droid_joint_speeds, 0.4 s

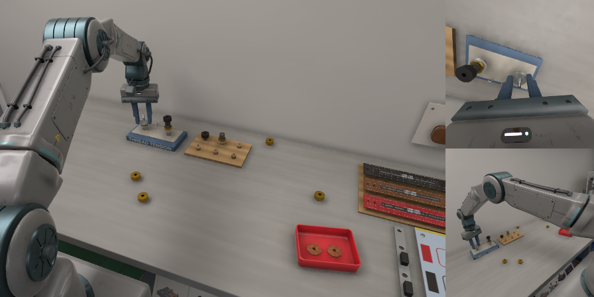R joints -20 65 -4 53 4 63 -6, 711 216 884, -1 -1 -100, -38 92 0, 29. Torso joints 559. Base. Camera -73 -326 1435, 77 26 -58, 33 -94 3

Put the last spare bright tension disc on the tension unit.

[0.00, 0.02, 0.00, 0.01, 0.00, -0.03, 0.00, 0.79, 0.000, 0.000, 0.000, 0.000]
